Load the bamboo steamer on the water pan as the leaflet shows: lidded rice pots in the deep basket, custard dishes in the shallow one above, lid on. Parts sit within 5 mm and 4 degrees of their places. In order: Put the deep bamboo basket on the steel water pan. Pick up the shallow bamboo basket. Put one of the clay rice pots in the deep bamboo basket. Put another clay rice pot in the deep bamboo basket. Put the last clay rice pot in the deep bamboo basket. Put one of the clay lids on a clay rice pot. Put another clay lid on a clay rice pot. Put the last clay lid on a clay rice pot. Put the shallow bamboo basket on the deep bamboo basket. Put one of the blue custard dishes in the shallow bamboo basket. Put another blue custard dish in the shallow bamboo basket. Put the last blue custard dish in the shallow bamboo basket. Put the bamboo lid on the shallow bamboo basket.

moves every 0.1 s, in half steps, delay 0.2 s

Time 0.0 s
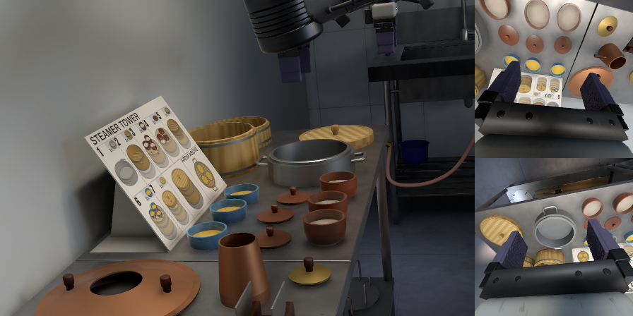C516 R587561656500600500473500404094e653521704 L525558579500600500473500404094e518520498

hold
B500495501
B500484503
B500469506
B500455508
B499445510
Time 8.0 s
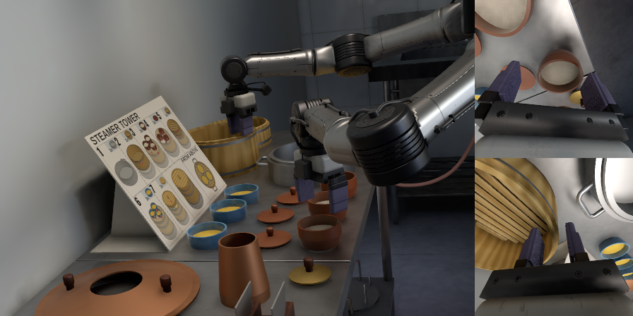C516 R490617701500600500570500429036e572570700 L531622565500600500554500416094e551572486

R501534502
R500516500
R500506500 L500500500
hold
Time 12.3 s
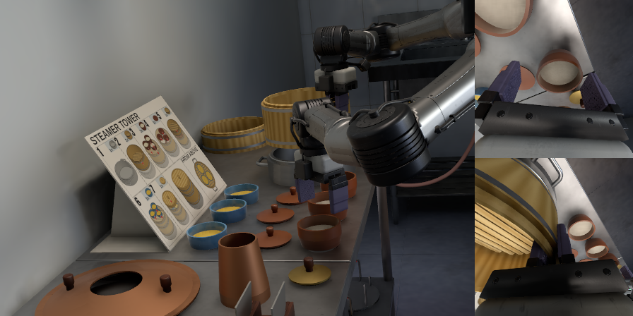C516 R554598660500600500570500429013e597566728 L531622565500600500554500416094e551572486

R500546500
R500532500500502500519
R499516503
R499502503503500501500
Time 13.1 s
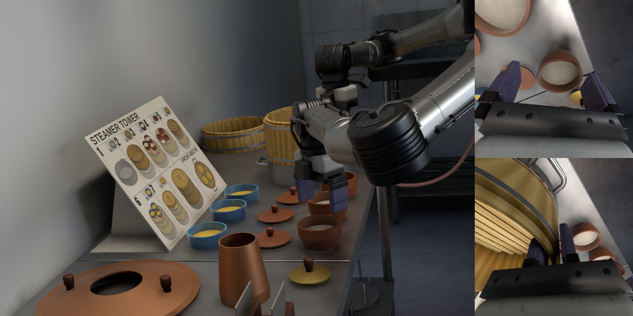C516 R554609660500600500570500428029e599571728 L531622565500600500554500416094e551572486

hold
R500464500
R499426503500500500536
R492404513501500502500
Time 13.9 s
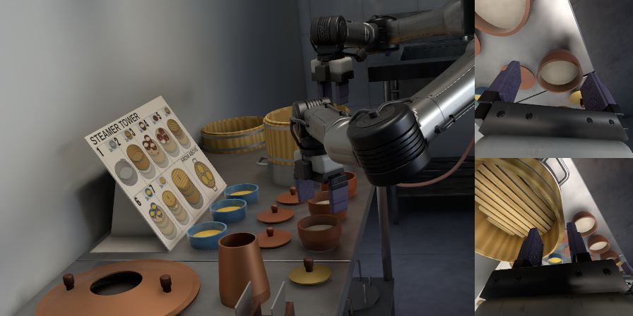C516 R551588667498600502570503429048e599557731 L530622565500600500554500416094e551572486

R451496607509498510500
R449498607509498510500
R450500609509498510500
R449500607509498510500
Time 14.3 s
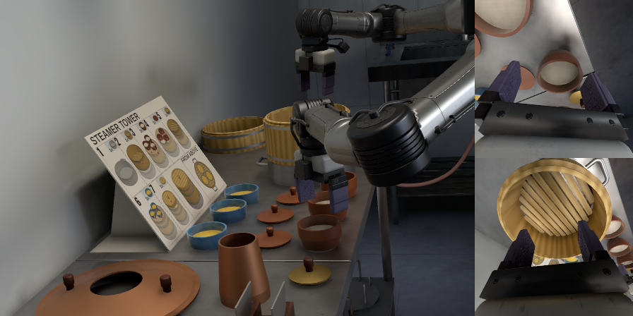C516 R540587689492599508571511430068e607554736 L531622565500600500554500416094e551572486

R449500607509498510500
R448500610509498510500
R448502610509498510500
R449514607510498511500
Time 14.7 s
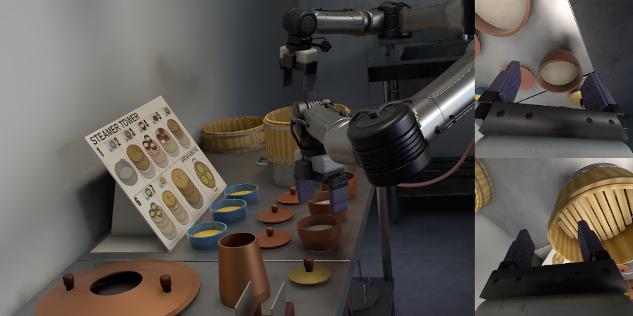C516 R530586711486598514571520432068e610553738 L531622565500600500554500416094e551572486

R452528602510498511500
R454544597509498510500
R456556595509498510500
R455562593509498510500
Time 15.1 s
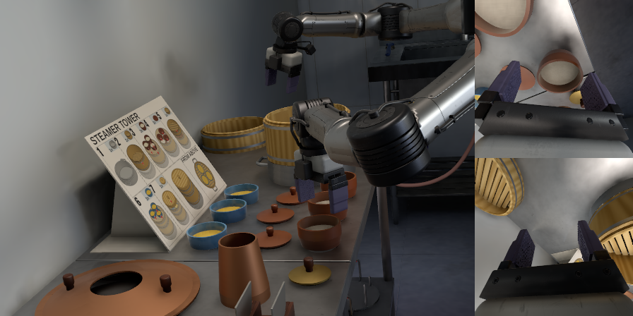C516 R519591733479596519570529435068e609555738 L531623565500600500554500416094e551572486

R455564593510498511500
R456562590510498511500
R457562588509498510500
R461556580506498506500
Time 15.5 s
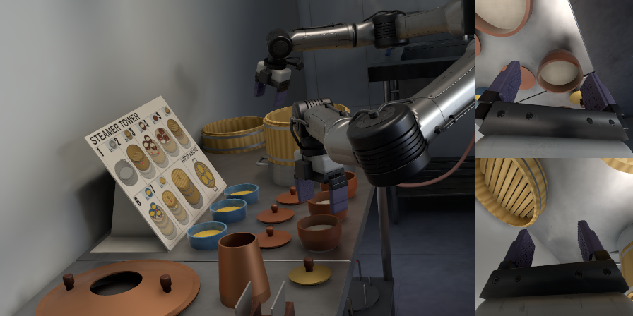C516 R510604753472593525569537438068e604560734 L531622565500600500554500416094e551572486

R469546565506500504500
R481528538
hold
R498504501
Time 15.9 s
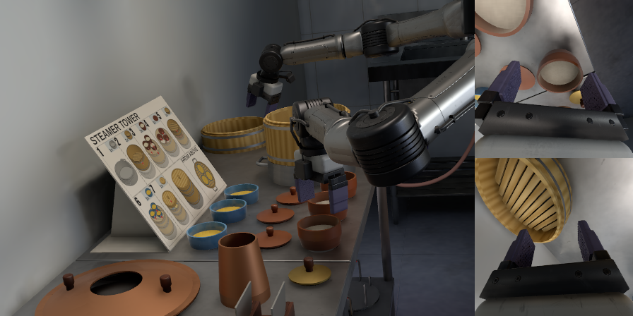C516 R504613766469591528568541439068e595563728 L530622565500600500554500416094e551572486

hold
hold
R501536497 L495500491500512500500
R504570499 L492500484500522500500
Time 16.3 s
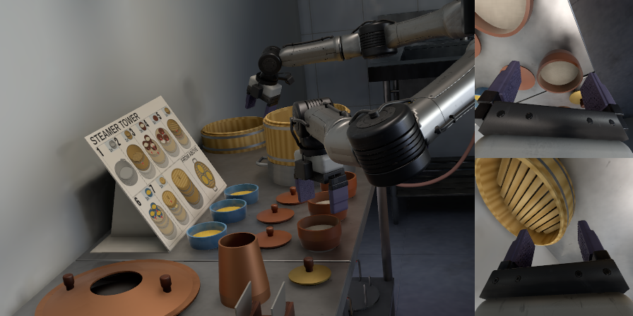C516 R504613767469591528568542440068e595563727 L531622565500600500554500416094e551572486

R503588497 L490500476500530500500
R501582497 L489500474500532500500
R500564500 L488500477500530500500
R501542502 L489500480500524500500
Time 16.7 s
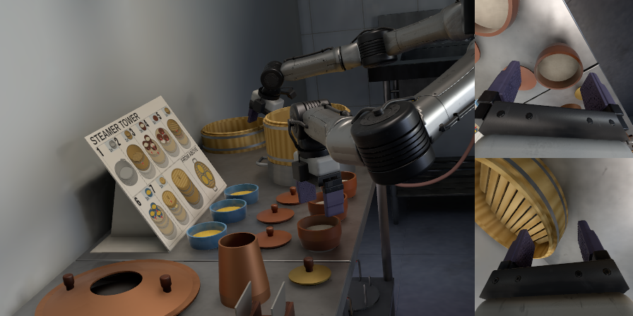C516 R504629766469591528568542439068e592571723 L529623561500600500536500407094e552570483

R501520502 L494500487500514500500
hold
hold
R500498500500500500460
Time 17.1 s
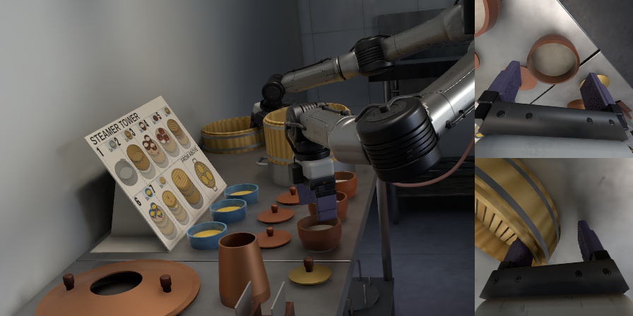C516 R504635766469591528568542439068e591573721 L527623558500600500525500403094e554569481

R500500500500500500460
R500500500500500500460
R500500500500500500460
R500500500500500500460
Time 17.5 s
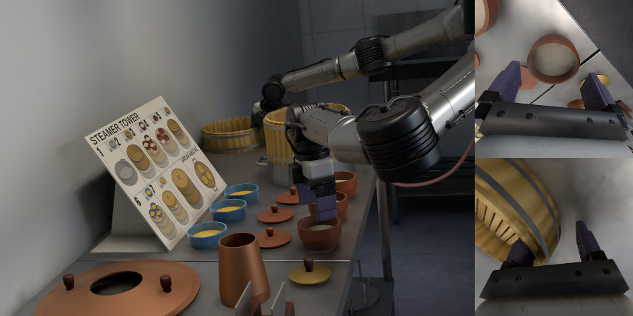C516 R504635767469591528568542440054e591573721 L527623558500600500525500403094e553569481

R503504497500500500460
R503506497500500500463
hold
hold
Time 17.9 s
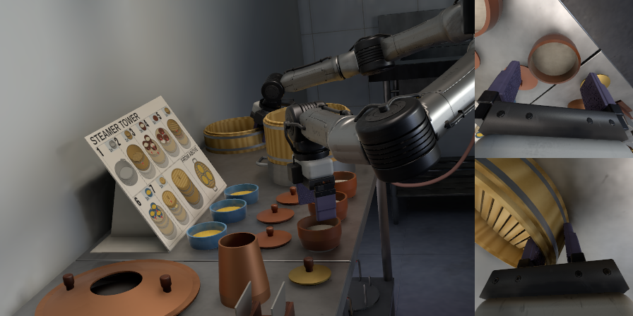C516 R504634766469591528568542439023e591573721 L527623558500600500525500403094e553569481

hold
hold
hold
hold
hold
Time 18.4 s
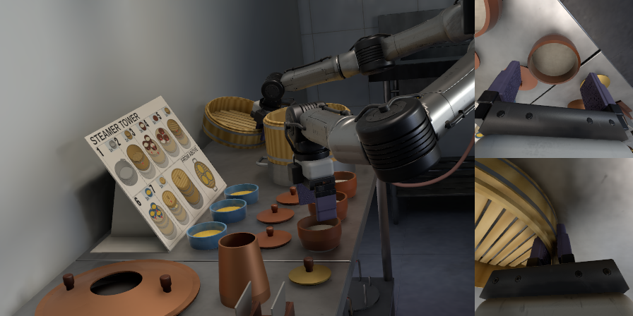C516 R504634767469591528568542440013e591573721 L527623558500600500525500403094e553569481

hold
L501500496
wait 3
L502528499
L503554501
L503554501
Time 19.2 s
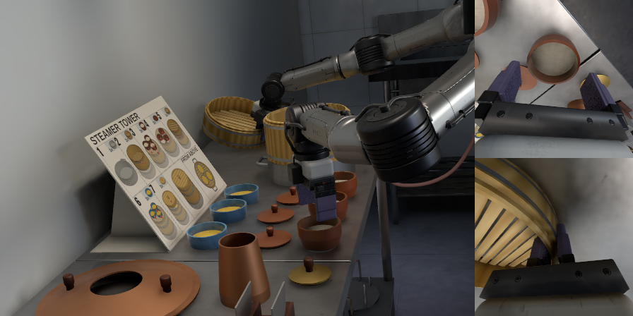C516 R504634767469591528568542440013e591573721 L527623558500600500525500403094e554570481

L502536499
R501510497 L501518497
L501506497
hold
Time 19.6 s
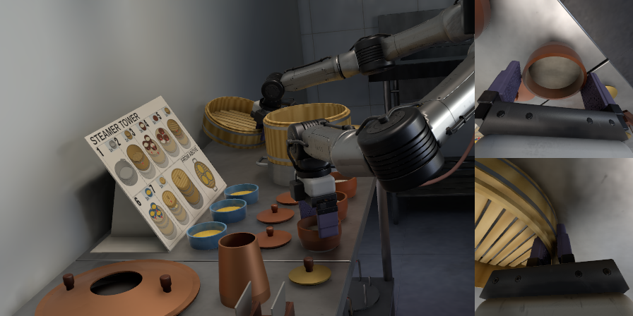C516 R504634767469591528568542440013e591573721 L527633558500600500525500403094e554574482

L501500497500500500481
hold
hold
hold
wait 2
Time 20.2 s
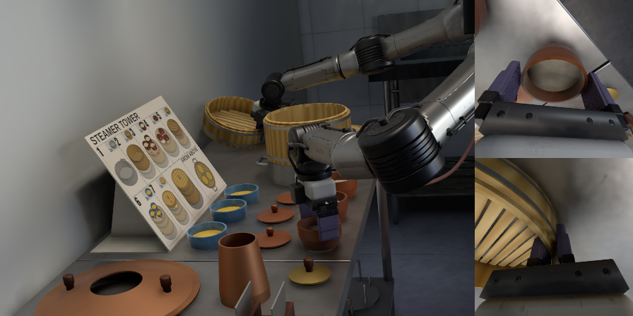C516 R504634767469591528568542440013e591573721 L527633558500600500525500403088e554574482

hold
hold
R506484498497496499500 L499472498e495482497
R511458496497490497500 L501444502e491472499
R517428494494480494500 L499416517500496500500e482466508
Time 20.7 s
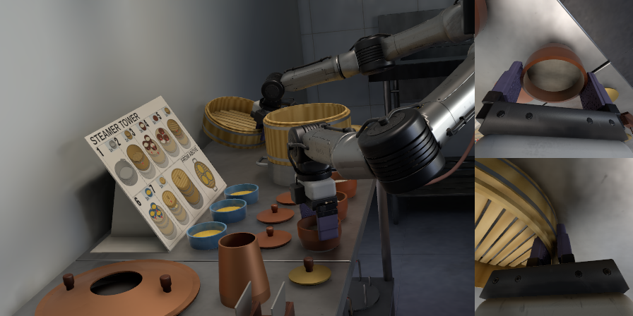C516 R505633766470591527569541440013e592573722 L528631558500600500525500403088e554573482

R527416491490472489500e540456544 L499408542500492500500
R535412486489468485500e541454541 L500414571500488500500
R539416479491468484500e539460536 L503434592500484500500
R540422474492466484500e533466529 L504448602500482500500
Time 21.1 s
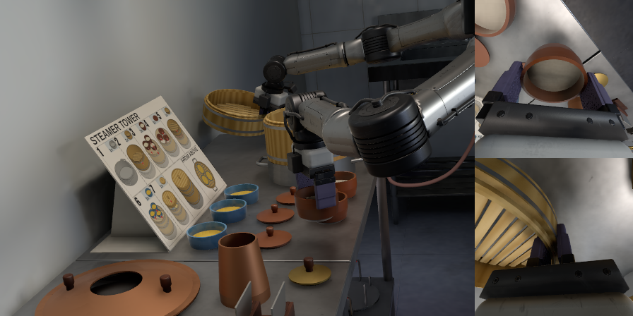C516 R510618764474595515582530451013e599564730 L528614566500600500530500405088e548567487

R538422475492466484500e531462523 L505452604500482500500
R534420476494466483500 L504452606500482500500
R533420479494466483500 L504452606500482500500
R530420477496466482500 L504452606501482502500
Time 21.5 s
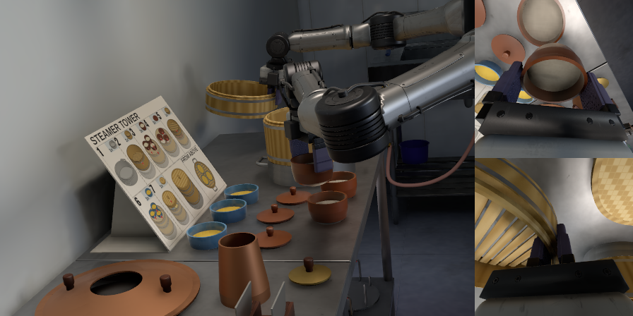C516 R519602758485599505595516473013e604557735 L529603587500600499543499410088e538566507

R529422480498468482500 L505452604503482501500e473476604
R524426477499474485500 L505452604502482499500e476452601
R518436477499480490500 L503452604500482500500e482446605
R510460486 L503452604501482502500e491456606
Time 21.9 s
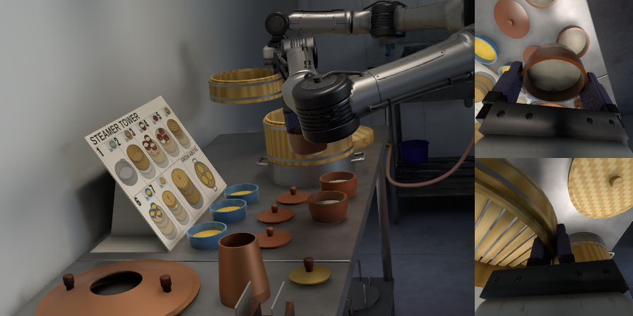C516 R525586754498600501600502495013e605550736 L530594610500600500555500416088e531560529

R503484495500496500500 L505456606501482502500e500468608
L506462608500482500500e508474607
L505470610502482499500e516478611
L504480613503482501500e523478606
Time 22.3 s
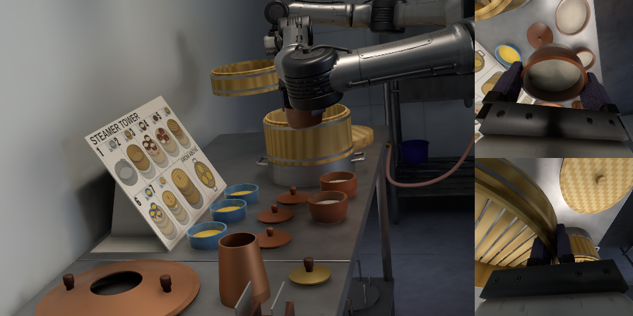C516 R527582752501600500600499500013e605548736 L531585632500600499565499424088e531552552

R499496503 L504492613501482502500
L506498614500482500500
L506500614503482501500
R498498501499500504500 L504500600503488501500
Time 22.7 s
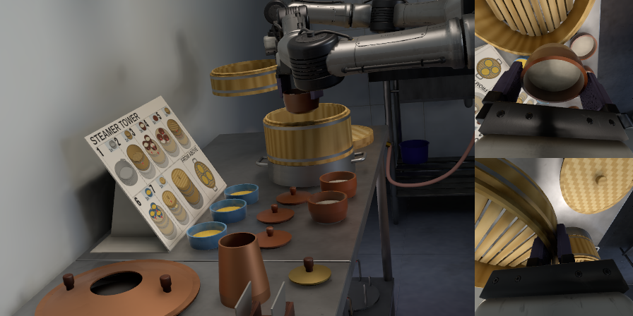C516 R527581752501600500600499500013e605548736 L532582656501600499575499434088e537548576

L502500582501492502500
L501500546
L499500517
hold
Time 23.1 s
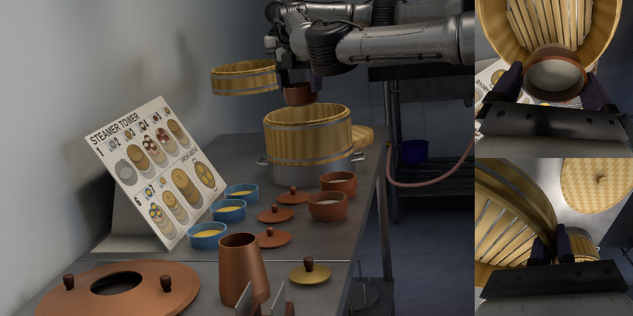C516 R527581752500600500600500500013e606548736 L533582673500600499579500439088e547546593

hold
hold
hold
R499496503 L497498503
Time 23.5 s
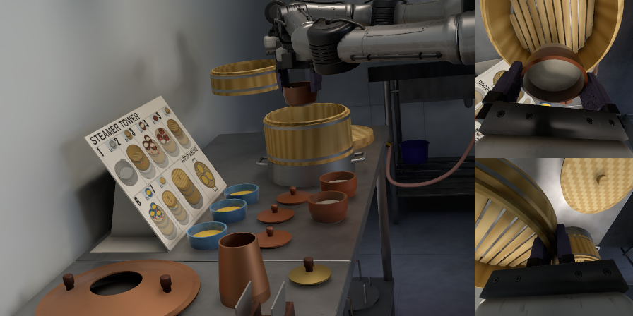C516 R526581752500600500600500500013e606548736 L532582673500600500579500439088e547546593

R497496503
L497498503
hold
hold
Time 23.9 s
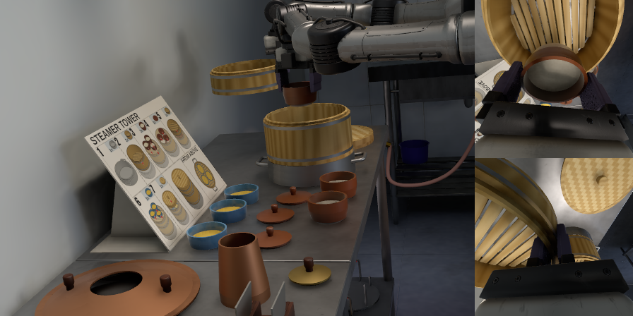C516 R526581752500600500600500500013e605548736 L532583673500600500579500439088e547546594

hold
R497498499 B500501499
R489498493501498502500 B500501496
R480498485501496502500 B500500492
R470496478501494502500 B500499488
R465496476501494502500 B500500484
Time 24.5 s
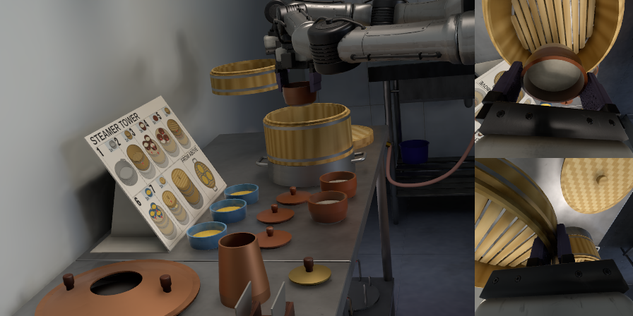C516 R526581751500600500600500500013e605548735 L533583674500600500579500439088e547546595

R459498471501494502500 B500500481
R455500464499492503500 B500500480
R452498463499490503500 B500500479
R453496465501492502500 B500500479
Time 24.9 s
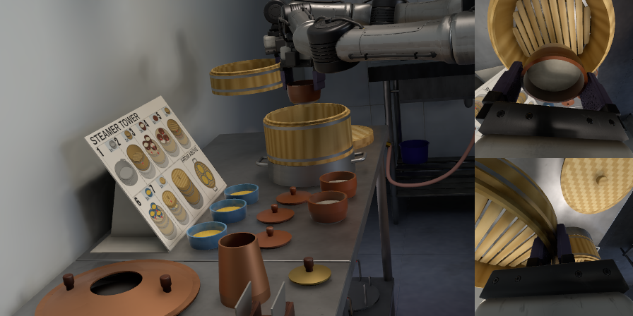C516 R526581752500600500600500500013e605548733 L537583680500600500576500435088e548546600

R453496467501492502500 B500500480
R458498470501492504500 B500499482
R465498476501494504500 B500499484
R473498482501496502500 B500500487
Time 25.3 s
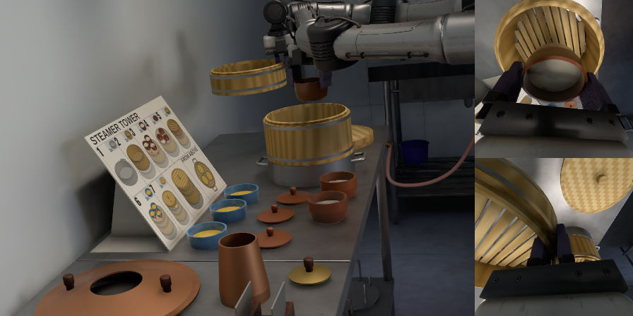C516 R526581752500600500600500500013e604547730 L542583686500600500572500430088e548546606

R482496489 B500500492
R489498493499498503500 B500500497
hold
hold
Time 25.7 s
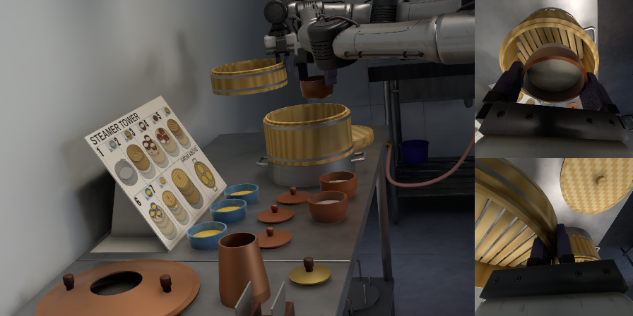C516 R527581752500600500600500499013e604547729 L545583690500600500569500428088e549546609

hold
L498536501
L498574501
L500598500
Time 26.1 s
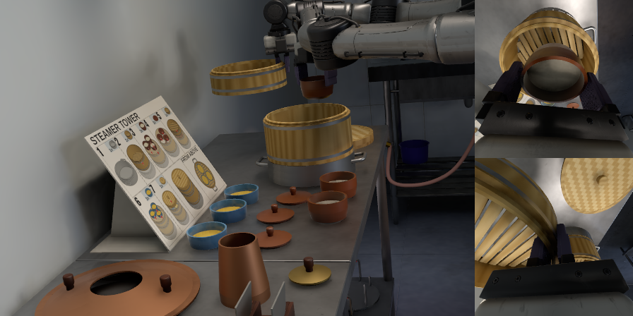C516 R526581752500600500600500500013e604547729 L545585690500600500570500428088e548548608

L502596499
L500590500
L498574501e506532500
L499552503e507520502
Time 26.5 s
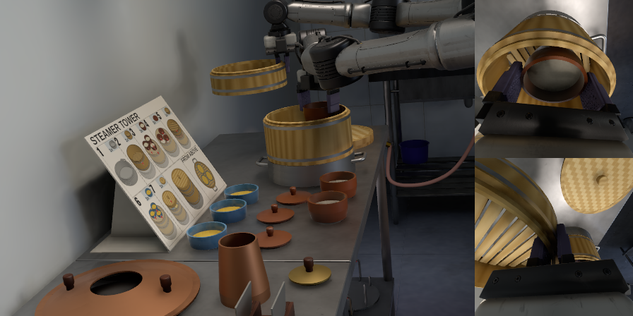C516 R526581752500600500600500500013e604547729 L545606689500600500570500428088e550560608

L498532501500500500510
L498516501
L498504501
hold
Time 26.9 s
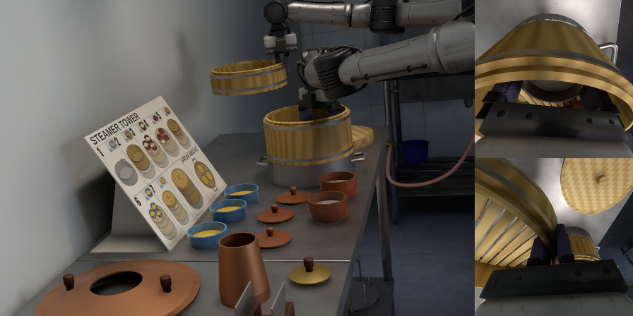C516 R526581752500600500600500500013e604547729 L545614689500600500570500428088e551563608

hold
hold
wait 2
L501466502
L500432500
